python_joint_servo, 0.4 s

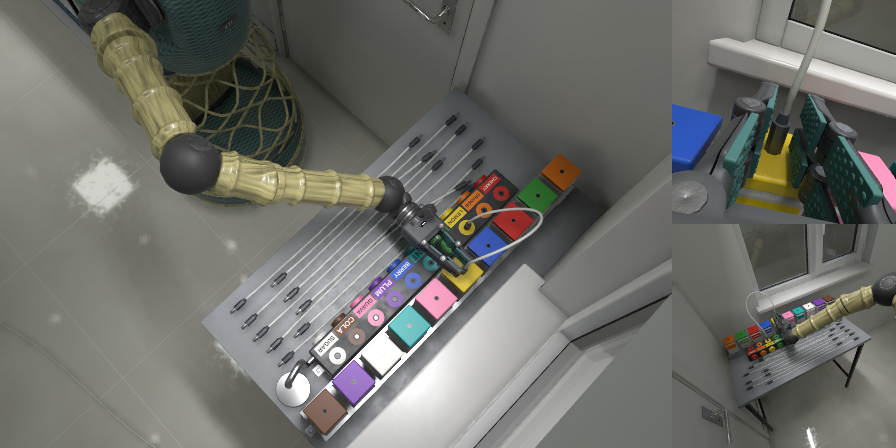R joints 111 20 43 90 5 63 132, 1037 -99 181, 100 -7 -2, -7 -100 0, 22. Torso joints 563. Base. Camera 1115 -548 1630, -23 22 -95, 74 67 -2
arm.servo_j([1.940, 0.349, 0.744, 1.571, 0.083, 1.103, 2.299])
arm.gripper.move(0.022)
torso.move(0.563)
base.move(0.000, 0.000, 0.000)

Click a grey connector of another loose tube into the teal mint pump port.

arm.servo_j([1.959, 0.369, 0.745, 1.650, 0.082, 1.156, 2.295])
